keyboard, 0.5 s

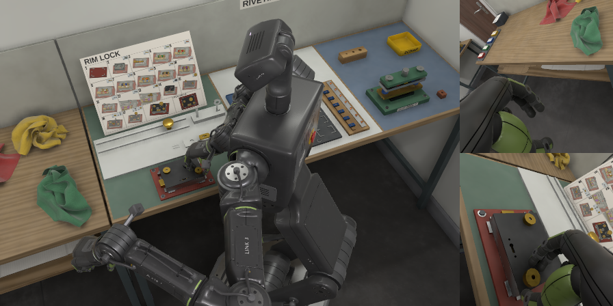R -137 1292 1025, 0 100 0, -90 0 45, 33, tips 15 22 124, 24 71 125, 6 71 125, -10 40 64, -22 39 58. L -342 1068 556, 0 100 1, 92 0 -39, 36, tips 15 -21 125, 24 -72 126, 6 -72 126, -10 -40 66, -22 -39 60. Base. Camera 2169, -2 76 65, 100 2 0

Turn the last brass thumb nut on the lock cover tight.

R> f1 q17 ring 0 0 1 little 1 0 1
